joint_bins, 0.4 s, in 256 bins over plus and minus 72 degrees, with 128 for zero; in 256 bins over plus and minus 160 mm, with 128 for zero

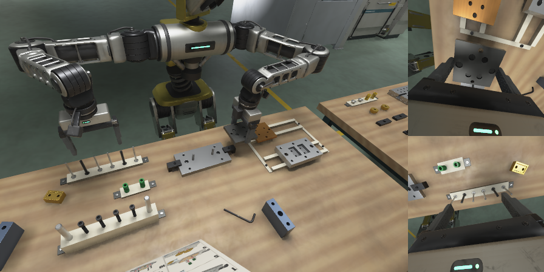R joints 101 92 -90 119 -85 100 -153, 320 -409 156, 0 0 -100, 0 -100 0, 110. L joints 91 30 -94 116 89 -87 -6, 360 71 91, 0 0 -100, 100 -3 0, 94. Torso joints 410. Base. Camera 813 -338 627, -62 35 -70, 42 90 8

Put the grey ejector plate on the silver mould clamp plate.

128 128 128 128 128 128 128 255 129 94 130 101 131 127 135 194 127 128 128 128
